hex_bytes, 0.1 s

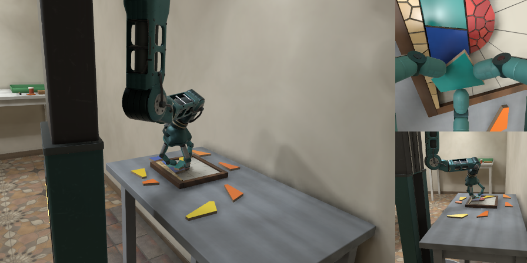R -40 380 989, 18 97 16, 98 -17 -8, 34, tips 0 -27 137, 20 12 136, -21 12 136. Base. Camera 1230, 1 25 97, 100 -4 0

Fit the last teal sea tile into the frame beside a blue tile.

7D881882D887748967DEF800800800800800800800800800800800800
